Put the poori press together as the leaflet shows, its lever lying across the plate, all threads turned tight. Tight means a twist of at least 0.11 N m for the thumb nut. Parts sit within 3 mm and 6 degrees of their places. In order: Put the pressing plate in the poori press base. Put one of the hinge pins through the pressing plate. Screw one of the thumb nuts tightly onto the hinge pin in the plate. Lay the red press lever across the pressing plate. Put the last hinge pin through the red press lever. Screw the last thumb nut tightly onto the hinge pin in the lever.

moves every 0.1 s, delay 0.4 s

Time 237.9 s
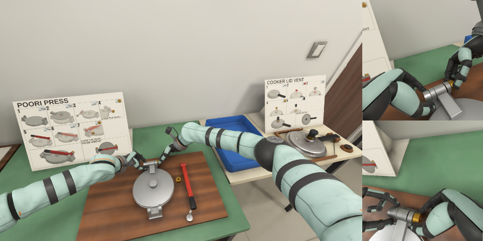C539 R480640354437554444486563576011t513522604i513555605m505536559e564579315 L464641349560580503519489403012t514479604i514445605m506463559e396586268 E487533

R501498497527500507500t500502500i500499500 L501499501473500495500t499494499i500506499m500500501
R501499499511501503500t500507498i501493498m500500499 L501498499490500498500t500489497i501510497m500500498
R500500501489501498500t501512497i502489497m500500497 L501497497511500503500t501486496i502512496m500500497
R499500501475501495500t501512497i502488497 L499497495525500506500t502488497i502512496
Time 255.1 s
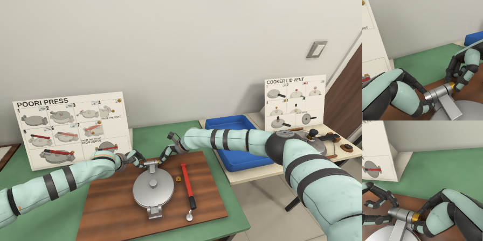C539 R481639354435556449485556581006t512526604i514551604m506537555e570574317 L464639350559581505519492402008t515475603i513447605m505463554e396584269 E487533

Lt500485495i502514495
Ri504476488 Lt500484495i502515495
Rt504521492i502485494
R501501495500499500500t501504499i500497499
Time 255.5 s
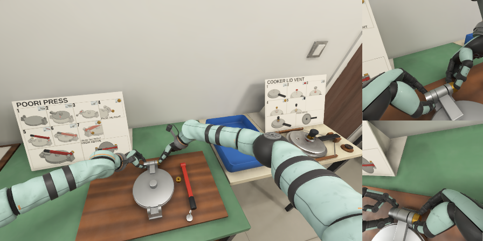C539 R480639354437546438487573567005t511526604i514551603m506538553e562576316 L464639349559580504519491402009t515476604i513447605m505462553e396584269 E487533

R501501495501499500500t500499500i500501500 Lt500485496
R501501495502499500500t500498500
R501500496505500500500t500498500i500500499 Lt500486496i502513496
R501499497512500502500i500500499 Lt500488496i502512496
R501498497518500503500 Lt499489497i501511497
R501497497521500504500i500499500 Lt500490497i501510497
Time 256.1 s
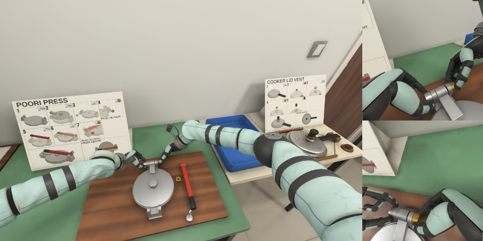C539 R481639353437547438487572568009t512524604i514554604m506538553e563576316 L464639349559581504519491402009t515476604i513447605m505462553e396584269 E487533

R500497497523500504500t500500499e512486502
R501498496523500504500t501503500i499503502m500499507 Lt500491498i501510497
R500498495521499505500t503517495i501491498m500499508
R499498494520499505500t504528490i503479492m500500504
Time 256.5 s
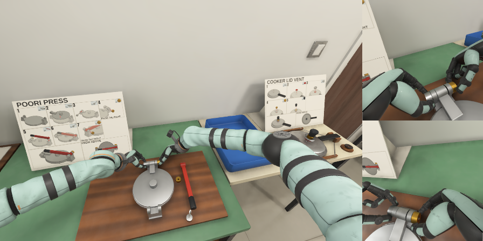C539 R481640353436557449485556581012t511522604i514555603m506538553e568575316 L464639350559581504519491402009t515475604i513447605m505462553e396584269 E487533

R500497497513500503500t504532485i504472487m500500498 Lt499492498i501509498
Rt504528486i504472486m500500497 Li501508498
Rt504529486i504471485m500500497 Lt500493498
R499498500498500500500m500500497 Lt500494498i501507498
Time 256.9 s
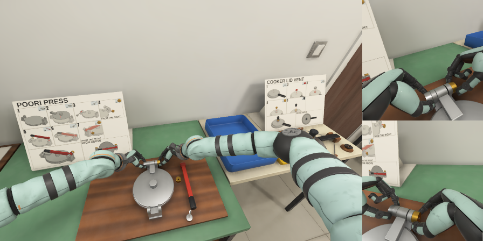C539 R481640352432566469481525595007t512527603i514555605m506536559e574572316 L464639350559580504519491402009t515476604i513447605m505462553e396584269 E487533

R499499500492500499500 Lt500495499i501506499
R499499500486500497500 Lm500500501
R500499502483500496500i505471486m500501498e476467514 Lt500493498i501507498
R500499503483501495500 Lt500494498i501506498
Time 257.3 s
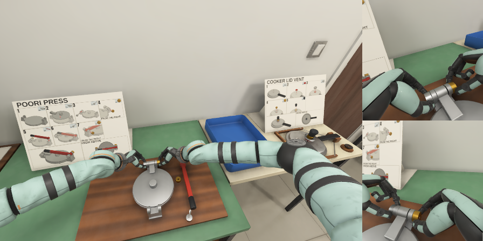C539 R481640352431567474481518596005t512528603i514555604m506537556e578578313 L464639350559581504519491402009t515476604i513447605m505462553e396584269 E487533

R500499501483500495500t506532484i504473487 Lt500495499i501504499
R501499500481499496500 Li500505498m500500501
R501500500481499497500 Lt500492498i501509497
R501500500480500496500t509533483i503475487 Lt500491497i501510497
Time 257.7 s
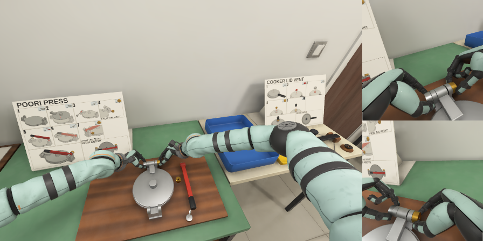C539 R481640353433563460483539591006t510526604i514553604m506537553e571567318 L464639350559581504519491402009t515476604i513447606m506462554e396584269 E487533

R500500500481500496500 Lt500488497i502512497m500500499
R500499499489499498500 Lt500485496i502514496
R501498498496499500500t511533483i503476489 Lt500485495i502515495
Lt500486496i502513496m500500499
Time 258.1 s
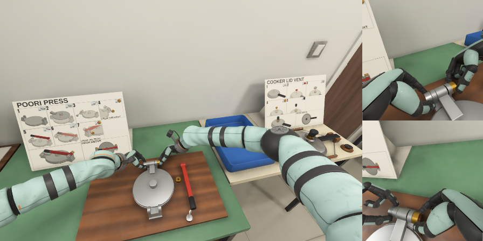C539 R480640353436553444485563576007t509526604i515552604m506538552e567571318 L464639350559581504519491402009t515476604i513447605m506462554e396584269 E487533

Rt509526487i503475488 Lt500488497i501510497
Rt507519491i503482492 Lt500490498i501507498
R499498496501500500500t502506498i501495498 Lt500491498i501506498
R499498496502500500500t500499500i498501500 Lt500493498i501505498
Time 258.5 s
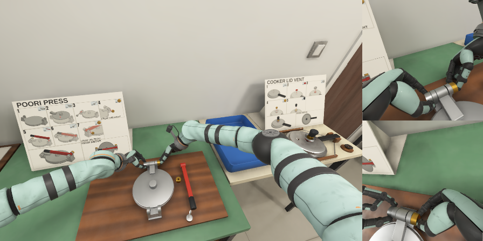C539 R481640353438546437487574566000t507533602i514550603m506538552e562574317 L464639349559581504519491402009t515476604i513448605m506462553e396584269 E487533

R499498496502500500500t500498500i498501500 Li500504499m500500501
R499498496504500500500t501497500i499501499 Lt500494498
R499498496509500501500t501496501i500501500 Lt500489497i501508498
R499498496515500503500t501495501i499501500 Lt500487497i501510497
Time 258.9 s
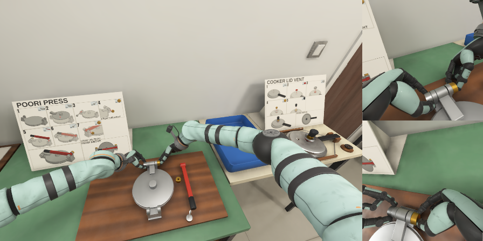C539 R481640353438546437487573567000t507534602i516552604m506538552e562574317 L464639349559581504519491402010t515477605i514447605m506462553e396584269 E487533

R500498496521500504500t501495501i499500500 Li501510497
R499498497526501504500t501495501e510478504 Lm500500499
R499497496525500505500 Lt500489497i501509497
R499497493518498505500i500499500 Lt500491498i501508498
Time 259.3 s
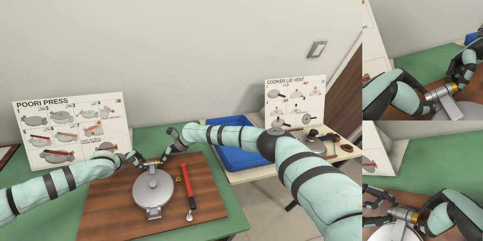C539 R481640353437552442486566574001t506532601i514554604m506538552e564573317 L464639349559581504519491402009t515477604i513447605m506462554e396584269 E487533

R498497493513499504500t501498501i500498500 Li501507498
R499498495513500503500t502498501i501497500 Lt500492498
R500498497513500503500i501495499 Lt500492498i501505499
R499498497513500503500i501494499 Lt500493498m500500501
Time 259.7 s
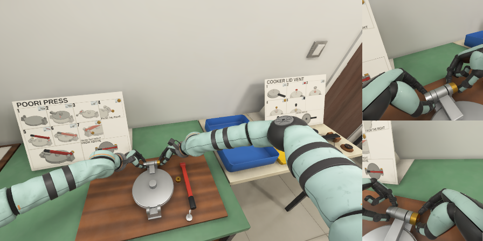C539 R481640353433565463483535592005t506528602i514554603m506538552e569564319 L464639350559581504519491402009t515476604i513447605m506462553e396584269 E487533

R498498497513500504500t507499502i499504501m500499510 Lt500494498i501504499
R498499496514501504500t506500502i499505501 Lm500500502
R499499497513501503500t505498502i499502501
R500499499508501502500t504506499i501493499m500500501 Lt500491498i500507498
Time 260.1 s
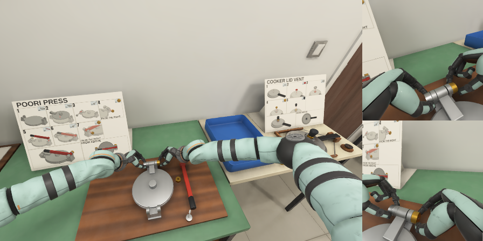C539 R481640352431568475481516597006t507527602i514555604m506538552e577575314 L463639349559581504519491402010t515477604i513447605m506462553e396584269 E487533

R500499499502500501500t502508498i501490498m500500498 Lt500489497i501510497
R500499500499500500500t502510497i501490497 Lt500488497i501511497m500500499
R500499500496500499500t501510497i501490497m500500498 Lt501488497
R499499500490500498500t501512497m500500497 Li502510497m500500498
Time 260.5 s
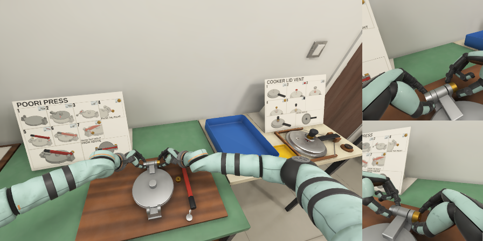C539 R481639352428569488481497598010t511524605i513558605m506536562e581589307 L464639350559581504519491402010t515476604i513447605m506463554e396584269 E487533

R499498500485500497500t501513496i501489497 Lt500489497i501509497
R500498501485500497500t502513496i502488497m500500497 Lt500491498i501507498
R500499500487500497500t503514495i502487496
R500499499489499497500t503515495i502487496m500501498
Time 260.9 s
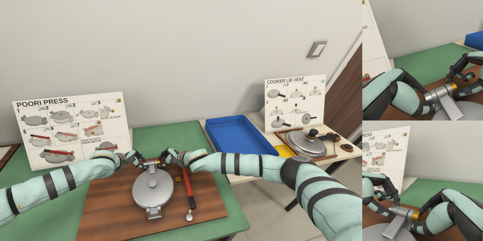C539 R480640352429568485481501598007t512526604i513555605m506536559e581588307 L464639350559581504519491402009t515476604i513447605m506463554e396584269 E487533

R500499499489499498500t504516495i502486496 Li501506498
R500499499488500497500t504517494i502484495e472462514
R500498501489501496500t504518494
R500498501489501497500t504519493i502483494 Lt501489497i501508498
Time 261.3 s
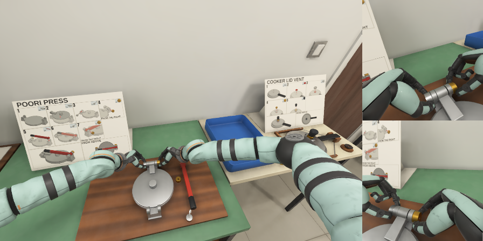C539 R480640352431566471481523596006t511527604i514554605m506537556e577575314 L464639350559581504519491402009t515477604i513447605m506463553e396584269 E487533

R500498500485500497500t505522491 Lt501487496i502511497
R501499500481499497500t506524491i502484494
R501499499486499498500t507525490i502483493 Lt500488497
R500498498494500499500i502482493 Lt500489497i501510497
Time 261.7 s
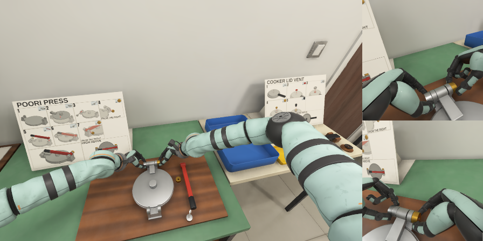C539 R481640353433563461483539591007t510525604i514552604m506537555e567561320 L464639350559580504519491402009t515476604i513447605m506463552e396584269 E487533

R500498498t508526489i501481492
Rt509527488i501480492m500500499 Lt500489497i501508498
Rt508524490i502482493 Lt500490497i501507498
R501498498500499500500t504511497i502492498
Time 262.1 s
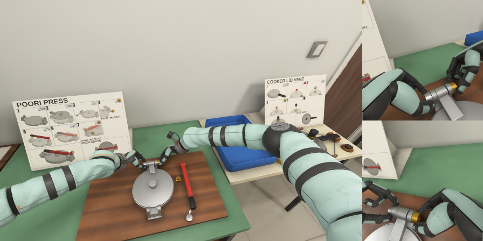C539 R480640353436556448484557581007t509526604i515552604m506537555e567569318 L464639349559581504519491402009t515476604i513447605m506463552e396584269 E487533

R500498498501499500500t500499500i501500500m500500501 Lt500491498i501506498
R500498498502500500500t500498500i500501500m500500501
R500498498502500501500t500498500i500501500 Li501507498
R500498498507500502500t501498500i500501500 Lt500488497i501509498
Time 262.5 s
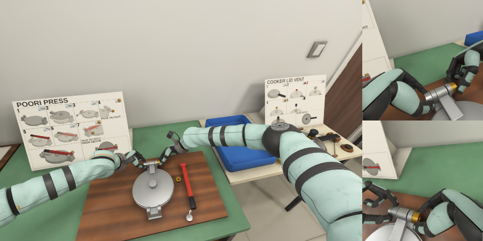C539 R480640353436556448485557581006t509526604i515552604m506538554e567569318 L464639349559581504519491402009t515476604i513447605m506463552e396584269 E487533

R500498498512500502500i500501500 Lt500487496i501510497
R500498498513500502500t500499500e497483503
R497499495510499502500t500499500m500500501e488478505 Lt500489497i501509498
R493502490508499502500t501498500i499500500m500499503e464463507 Lt500490497i501508498
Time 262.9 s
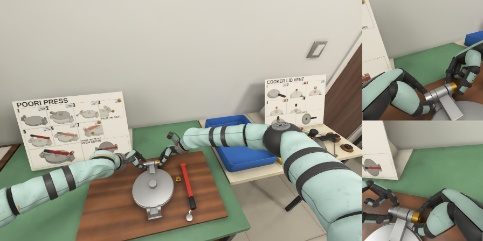C539 R480640353435558450484554583010t508523604i515555605m506537555e568568318 L464639349559581504519491402009t515476604i513447605m506463552e396584269 E487533

R500499496509500502500t502498500m500499504e448453505 Lt500491498i501507498
R504496500510500501500e457465500 Lt500492498i501506498
R502496500509500501500i499499500 Lt500493498i501505498m500500501
R501497499509500501500t502502500i498502500m499500504 Lt500492498i501506499
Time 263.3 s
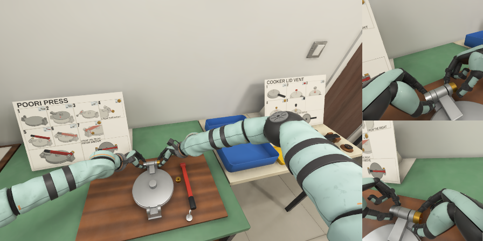C539 R479640352433563460482538590012t509522604i515556605m506537556e565561320 L464639350559581504519491402009t515476604i513447605m506463552e396584269 E487533

R501498498511500502500t502506500i498503500e488498498 Lt500490497i501507498
R501499497514500503500e493503499 Lt500487496i501511497
R501499498511500502500t501505500e499505500 Lt500489497i501509497
Rt500502500
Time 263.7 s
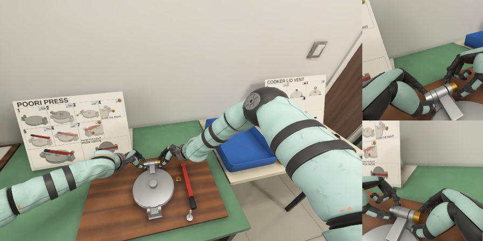C539 R481640352431566469481524595013t511520604i514556605m506536559e549545321 L464639350559580504519491402009t515477604i513447605m506463553e397584269 E487533

R500499500500501500500t501505498i501494499m500500499e507504501 Lt500490498i501508498m500499499
R500499500498501500500t502516494i503484496m500500498e510506502
R500499500494500499500t503527488i504474490m500500497e514506502 Lt500489497i501509498
R500498500490499498500t504531485i505472487e519508502 Lt500491498i501508498
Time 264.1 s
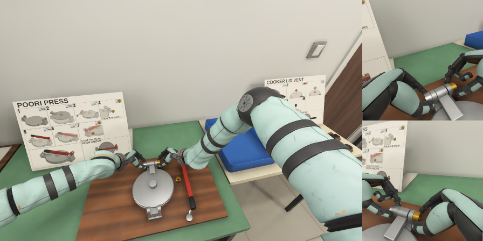C539 R480640352430568480480508598010t513525605i512559605m505536563e545545321 L464639350559581504519491402009t515476604i513447605m506463553e396584269 E487533

R498498500483499497500m500500497 Lt500493498i501506498
R497499501475500495500i503472486 Lt500495499i501505499m500501501
R501500503475500495500m500500497 Lt499495499i500503499m500501502
R504499503480501496500t507530485i505473487 Lt500494499i501504499m500501503
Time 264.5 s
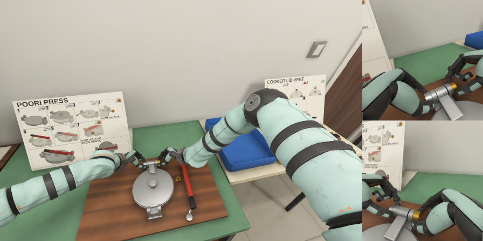C539 R480640352430568476481515597005t513528604i516555604m505536560e549546321 L464639350559581504519491402009t515476604i513447605m506462552e396584269 E487533

R502499501488500498500t508532484i504475488m500500497
R501498499 Li501505499
R501498499499500500500
Rt509533483m500501498 Lt499494498
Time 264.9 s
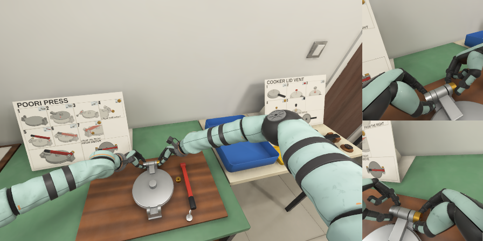C539 R480640353435560454483547587005t510527604i514553604m505536557e564560320 L464639350559581504519491402010t514477604i513447605m506463554e396584269 E487533

Rt509530486i503478490
Rt504515496i501489497m500500499 Lt500498499i500502499
Rt500499500i501500500m500499501 Lt500501500i500500499
Ri501501500 Lt500501500i500499500
Rt500499499i500502500 Lt500502500i500498500
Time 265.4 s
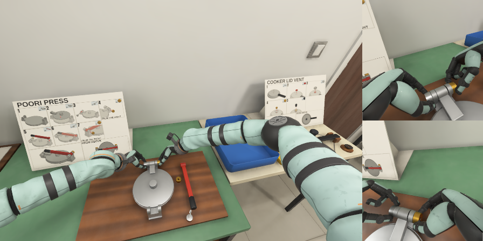C539 R480640353435558451484553583006t509527604i514552603m505537554e566564320 L464639350559580504519491402009t515476604i513446606m506463555e396584269 E487533

R501498498t500499499i499502500 Lt500502500i500497500
Rt501497499i500503500 Lt500504500i500496500
Rt502493500i499508501m500500504 Lt499503500i500495500m500500503
Rt503494500i499508501m500500505 Lt498502500m500500505
Rt503497501i499505501m500500505
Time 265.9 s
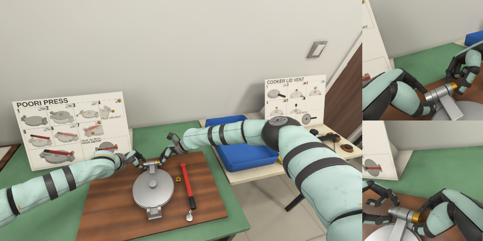C539 R480640353435558450484553583009t509524604i515554604m505536554e566564319 L464639350559581504519491402012t515478604i513445605m506463555e396584269 E487533

Ri499500501m500500504 Lm499500504
Ri499498500
Rm500501502
Lm500500501
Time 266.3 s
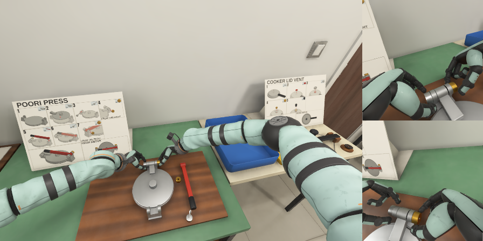C539 R480640353435558450484554583018t511518604i514562605m505536558e566564319 L464639350559581504519491402018t514482604i513440605m506463558e396584269 E487533

R500497499i500499500
R503485501 L498492499
R507467504e508478502 L494483498e493486502
R504456501e508468502 L497477498
R496453495e503466501 L505475499
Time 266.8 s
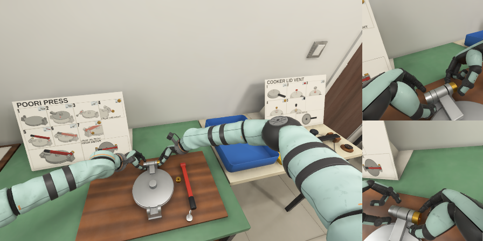C539 R480640353435558450484554583019t513518605i513561605m505537562e566564319 L464639350559581504519491402018t513482604i513439605m505463562e396584269 E487533

R495466494e499477501 L506482499
R498485496 L503491499
hold
hold
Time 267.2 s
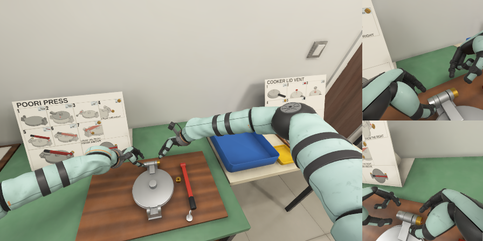C539 R482626354435558451484553583019t513518605i513561605m505537562e569555320 L463633349559581504520491402018t513482604i513439605m505463562e394579269 E487533

hold
hold
B499498502
B495491513
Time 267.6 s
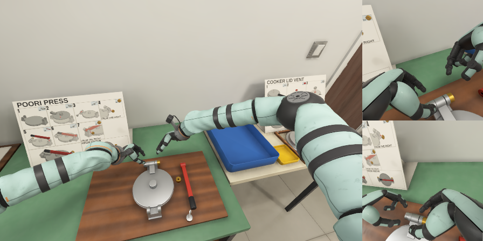C539 R480620353435558450484554583019t513518605i513561605m505537562e569547320 L464629350559581504519491402018t513482604i513439605m505463562e394577270 E487533

B489480530
B484469546
B481462556
B480460558
